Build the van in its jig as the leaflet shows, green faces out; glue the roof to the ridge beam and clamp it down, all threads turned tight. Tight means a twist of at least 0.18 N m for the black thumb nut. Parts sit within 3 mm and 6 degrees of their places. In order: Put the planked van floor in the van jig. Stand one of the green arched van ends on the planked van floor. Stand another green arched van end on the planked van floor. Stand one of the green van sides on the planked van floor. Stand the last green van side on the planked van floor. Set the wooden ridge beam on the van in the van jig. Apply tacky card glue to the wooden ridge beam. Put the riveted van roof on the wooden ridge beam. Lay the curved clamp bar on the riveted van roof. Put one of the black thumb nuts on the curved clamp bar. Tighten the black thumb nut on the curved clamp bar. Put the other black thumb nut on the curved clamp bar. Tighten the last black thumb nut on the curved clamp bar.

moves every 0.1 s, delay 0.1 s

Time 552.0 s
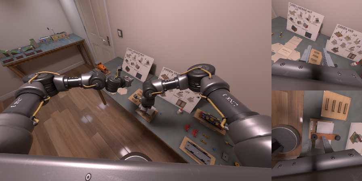C550 R515667343498596526528475593036e570572327 L488623383540550577589500454037e394578321

R500503499489455490500
R500503499490455492500
R500503500489455494500
R500504499490459497500
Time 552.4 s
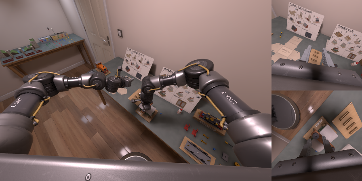C550 R515669343499599510464490593036e567567327 L488623383540550577589500454037e394578321

R500503499491466498500
R500505499494477499500
R500510500497488500500
R500515500
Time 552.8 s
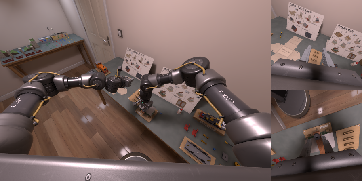C550 R515671342500600499429501571036e562565328 L488623383540550577589500454037e394578321

R501516500
R500514500
R500511499
R500506500
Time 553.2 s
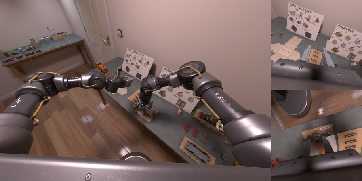C550 R515677342500600499428501569036e561569327 L488623383540550577589500454037e394578321

hold
hold
hold
R500500500500525499464
R500500501500550499500
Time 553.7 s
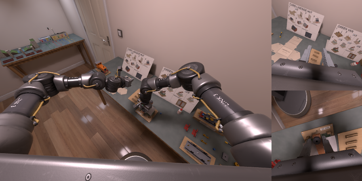C550 R515678342500600499428501570036e561570327 L488623383540550577589500454037e394578321

R500500501500563500500
R500500501501564500500
R500500501501563499500
R500500501500563499500
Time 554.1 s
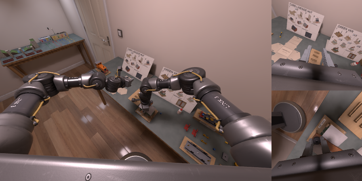C550 R515678343500600499498501600025e564577326 L488623383540550577589500454037e394578321

R500500501500563499500
R500500501500563499500
R500500500501564499500e503509497
R500500500501563499500e501502499
